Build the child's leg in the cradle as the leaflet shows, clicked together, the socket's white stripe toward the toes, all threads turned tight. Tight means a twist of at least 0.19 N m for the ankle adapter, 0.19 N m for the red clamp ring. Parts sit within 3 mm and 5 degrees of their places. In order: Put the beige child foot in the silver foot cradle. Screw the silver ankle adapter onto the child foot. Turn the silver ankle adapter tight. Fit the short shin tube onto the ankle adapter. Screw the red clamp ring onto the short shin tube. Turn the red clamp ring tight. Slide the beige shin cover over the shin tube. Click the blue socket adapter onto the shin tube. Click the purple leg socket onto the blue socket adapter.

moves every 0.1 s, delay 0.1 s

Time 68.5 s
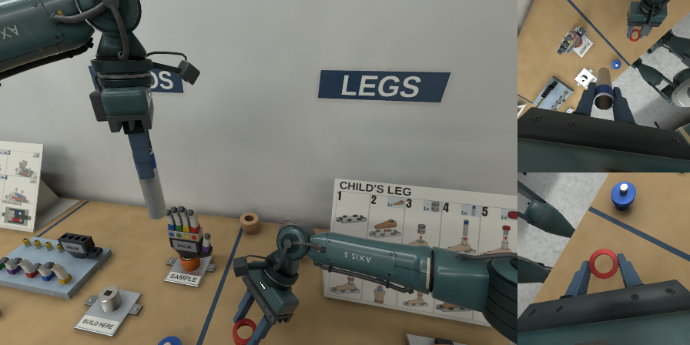C528 R492624319453584473451500587047e580563294 L455545335500600500533500406029e396515296

R540456487499526500500
R543459485499527500500
R544461485499527500500e550469462
R546462485499527500500
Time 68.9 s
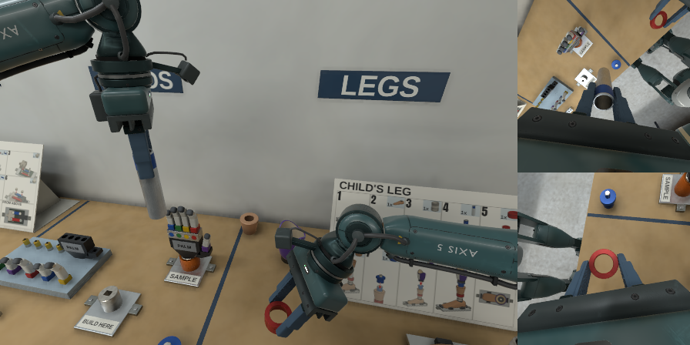C528 R509603314446584494488499599047e605550283 L455545335500600500533500406029e396515296

R547463485499527499500
R547463485499527499500
R548463485499527499500
R549462485499528500500
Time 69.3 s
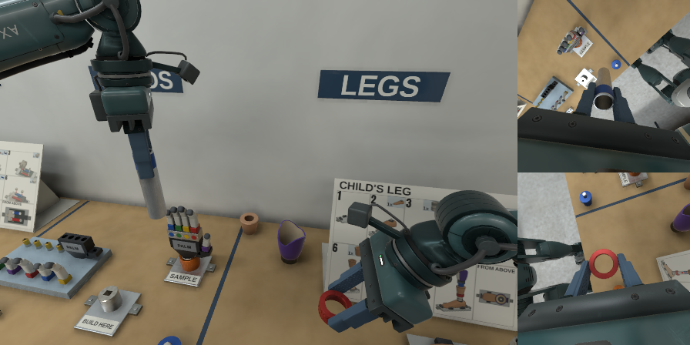C528 R529586308448584516529500596047e623539261 L455545335500600500533500406029e396515296

R548463486499527500500
R546465486500526499500
R540470488499522499500
R530478491499516499500
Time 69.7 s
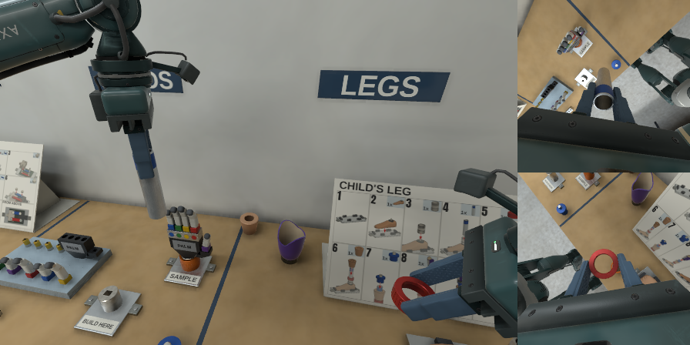C528 R550570301459584536566500575047e632537236 L455545335500600500533500406029e396515296

R519487495499510500500
R508494498
R502499500
R500500501500500499500
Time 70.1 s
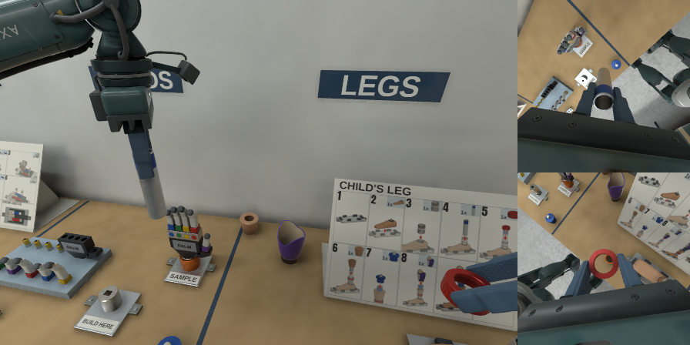C528 R559563298465584542577501563047e633537227 L455545335500600500533500406029e396515296

hold
R500500500
B501499497
B504496487
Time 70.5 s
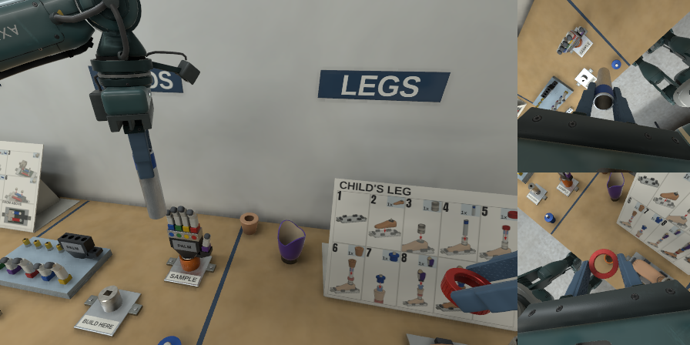C528 R559563298466584542577500563047e633537228 L455545335500600500533500406029e396515296

B507492472
B510488458
B513485447
B516482438
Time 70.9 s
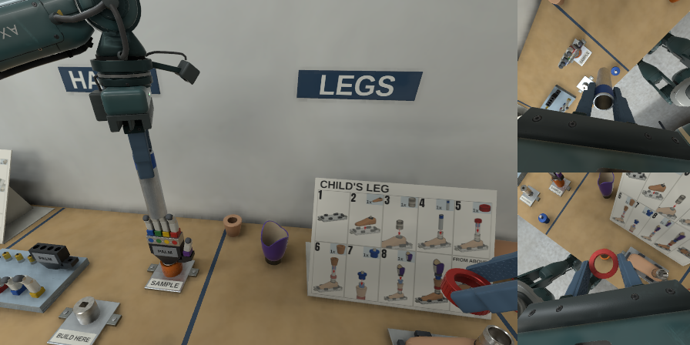C528 R559563298466584542577500563047e633537228 L455545335500600500533500406029e396515296

B517480432
B518480429
B517480429
B516480433
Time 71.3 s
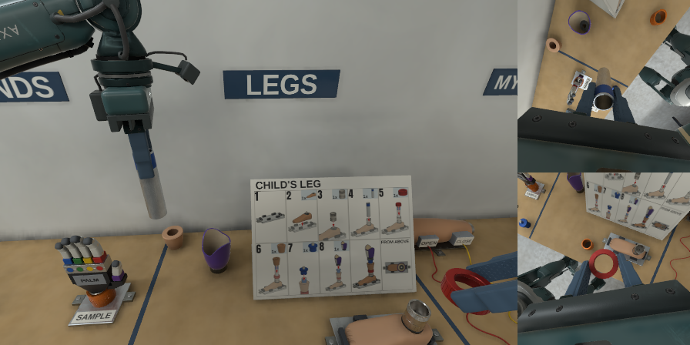C528 R559563298466584542577500563047e633537228 L455545335500600500533500406029e396515296

B515482439
B513485448
B510489459
B507493473
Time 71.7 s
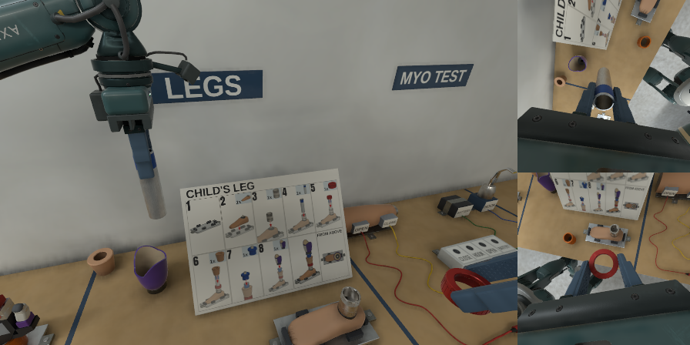C528 R559563298465584542577500563047e633537227 L455545335500600500533500406029e395514296

B503497487
hold
hold
hold
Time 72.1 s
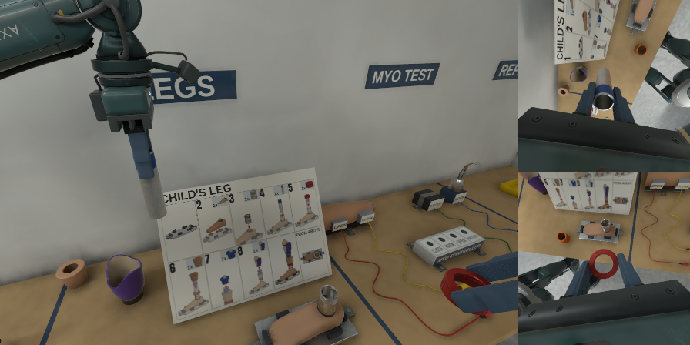C528 R559563298466584542577500564047e633537228 L455545335500600500533500406029e396514296

hold
L516506499
L533514497
L548520496
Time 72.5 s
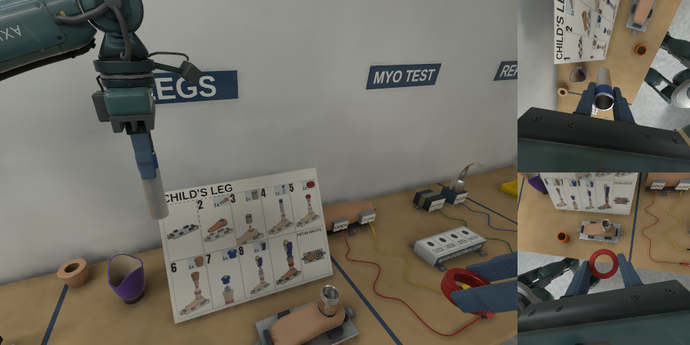C528 R559563298466584542577500564047e633537228 L458546335500600500533500406029e397514297

L557523496
L561525496e542495521
L562526496501500500500e546496520
L561526495e549500519
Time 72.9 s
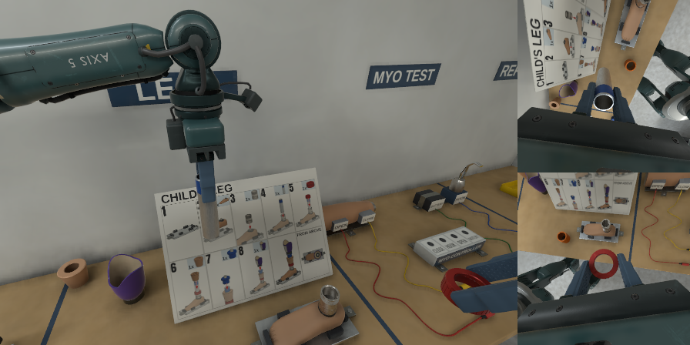C528 R559563298466584542577500563047e633537228 L482556333500600499533500406029e412513307

L561526495e552503516
L560528496e553507513
L559531496e554511510
L555535497501500499500
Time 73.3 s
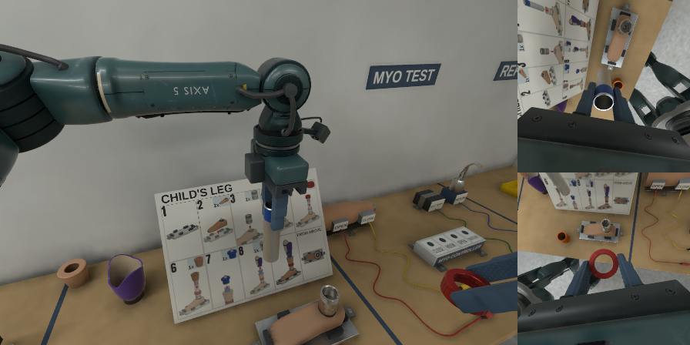C528 R559563298466584542577500563047e633537228 L509568331499600499533500406029e436514314

L548537497
L532534498
L516527500
L506515501
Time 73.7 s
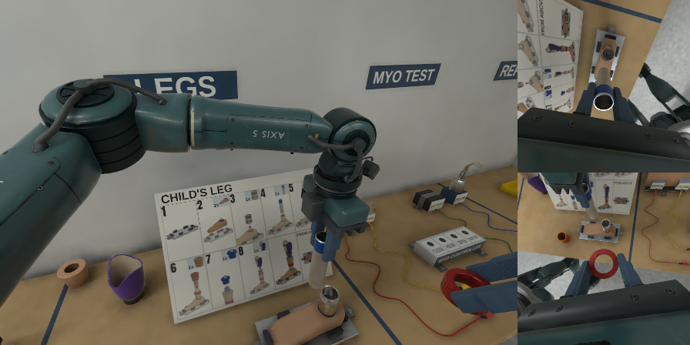C528 R559563298466584542577500563047e633537228 L529584329499600500533500406029e455522316

hold
hold
hold
hold
L505502502
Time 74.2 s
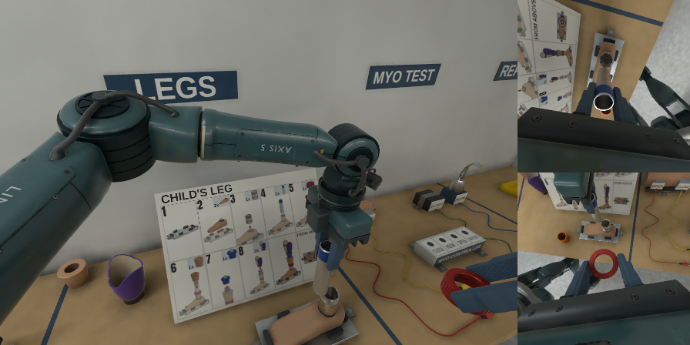C528 R559563298466584542577500563047e633537228 L531588329500600500533500406029e457524317

L511504503
L513506503
L512506504
L510505503501500500500
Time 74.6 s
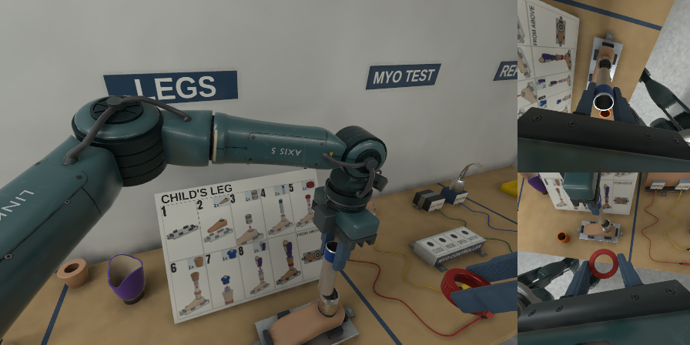C528 R559563298466584542577500563047e633537228 L534589330500600500533500406029e461525316

L507505502
L504505501
L501506501
L500507500
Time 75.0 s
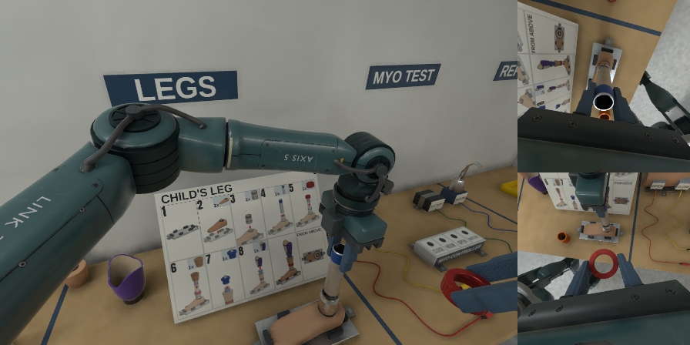C528 R559563298466584542577500563047e633537228 L538592331500600500533500406029e464527316

L500507500
L500506500
L500506500
hold
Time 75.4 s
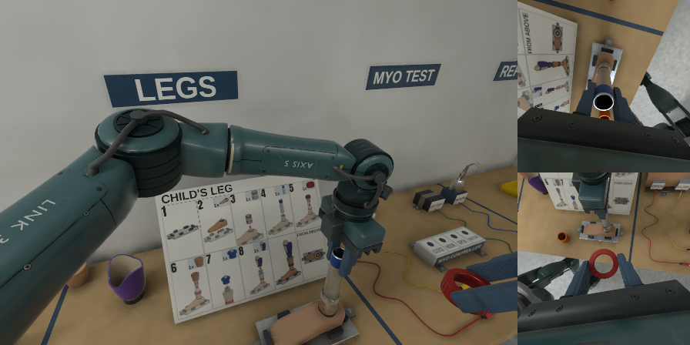C528 R559563298466584542577500563047e633537228 L538595331500600500533500406029e465529316

hold
hold
L500508500
L500514500
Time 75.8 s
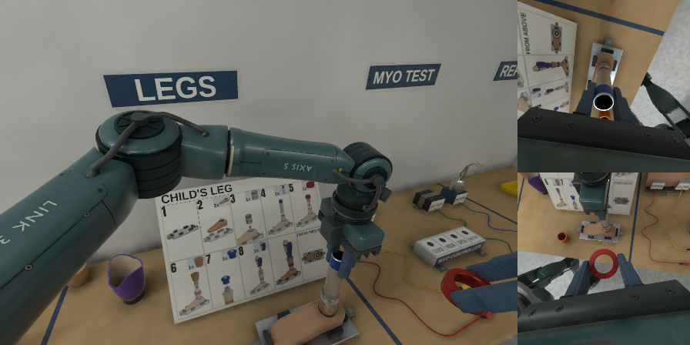C528 R559563298466584542577500563047e633537228 L537596331500600500533500406029e465529316

L501513500
L501507500
L500504500
L500503500
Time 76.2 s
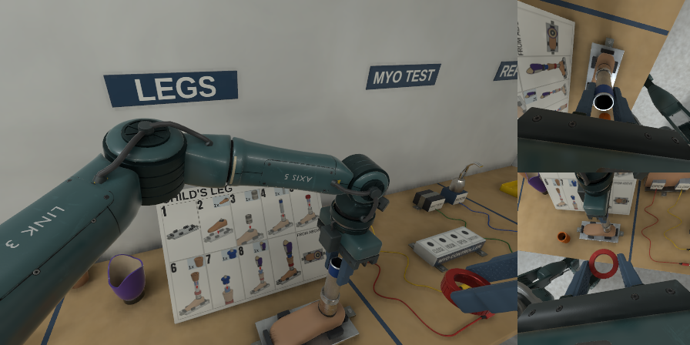C528 R559563298466584542577500563047e633537228 L538601331499600500533501406029e465532317

hold
hold
L500500500
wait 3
L500500500500500500518
hold
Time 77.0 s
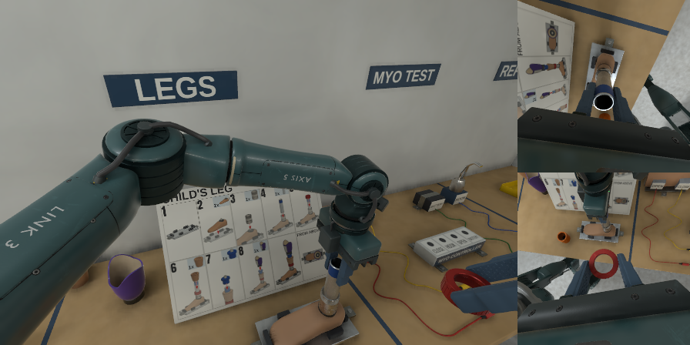C528 R559563298466584542577500563047e633537228 L537601331500600500533500406029e465532317

hold
hold
hold
hold
L500495500
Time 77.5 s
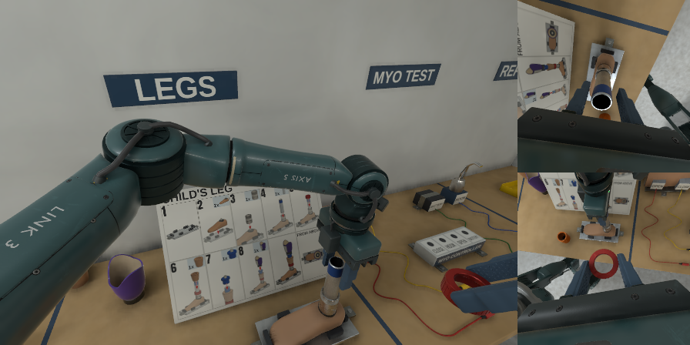C528 R559563298466584542577500563047e633537228 L538601331500600500533500406047e465532317

L500481500
R497501504 L494469501500504500511
R490504514 L478465504499515500500
R483508526 L461471506498524500524
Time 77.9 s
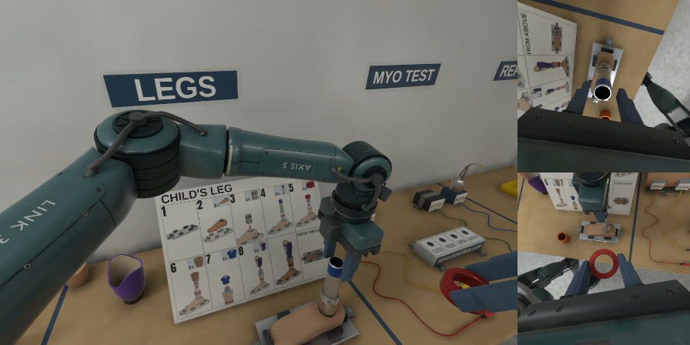C528 R559563299466584542577500563047e633537229 L536593331500600501531501405047e463528317

R475512536 L447483509499529500500
R472516542 L441493510499532501519
R471519543 L439499510499533501500
R472522542e480499546 L439501510499533501508
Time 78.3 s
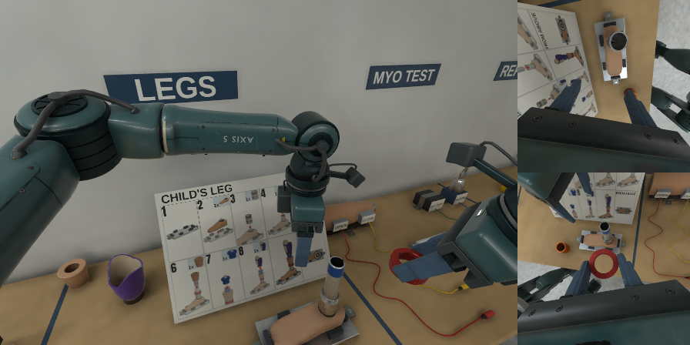C528 R549569313466584541577500564047e629534248 L515584335500600500489500401080e442524318

R475526537e480502539 L439502510498533501500
R480527529e482507531 L440502509498532500500
R488525518e490509518 L442503509499531500500
R495519508 L449502508500528501500
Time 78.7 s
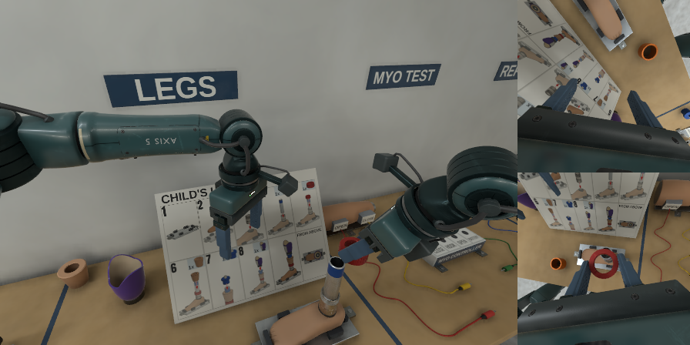C528 R538580330466584541577500564047e620535266 L488585340500600500442500418088e417528314

R499509502 L462501506500522501500
L476501504499514500500
L489500502499506500500
hold
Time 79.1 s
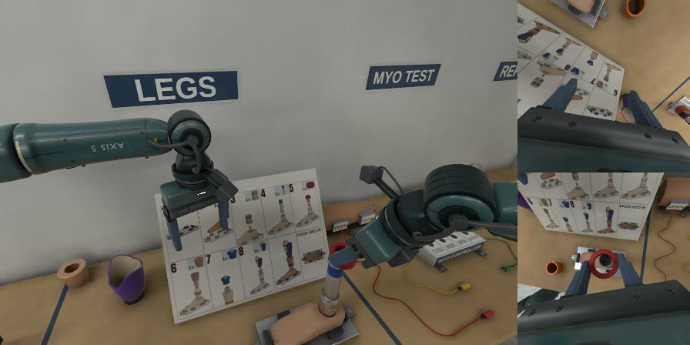C528 R536585332466584542577500563047e618537268 L470586343501600500418500442088e403531308

L500500500
hold
R500500501
R499501503
R498503504501500501500
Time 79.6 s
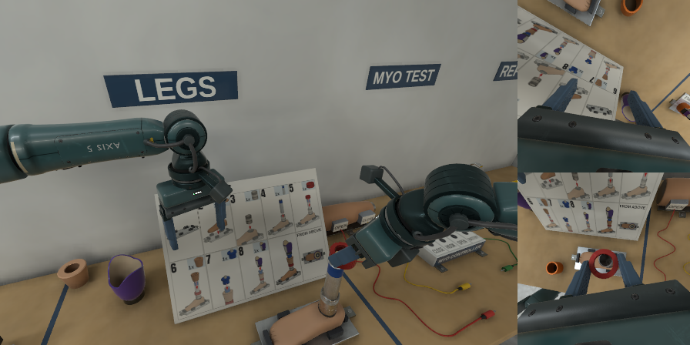C528 R537585332466584542577500563047e618537268 L469586343500600500418500443088e402531308

R498503504
R499502503
R499503503
R499504502
